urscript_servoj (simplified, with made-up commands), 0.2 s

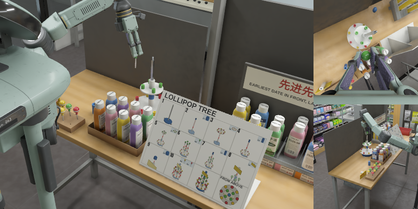R joints -47 115 72 74 53 101 -9, 759 -32 317, 0 -33 -94, -51 -82 28, 24. Torso joints 620. Base. Camera -383 -745 946, 74 39 -55, 49 -87 4
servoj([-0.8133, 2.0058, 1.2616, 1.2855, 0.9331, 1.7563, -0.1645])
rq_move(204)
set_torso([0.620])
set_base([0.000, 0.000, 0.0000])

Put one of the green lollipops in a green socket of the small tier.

servoj([-0.6529, 2.0226, 1.3219, 1.0995, 0.9582, 1.7597, -0.1820])
rq_move(224)
set_base([0.000, 0.000, -0.0001])
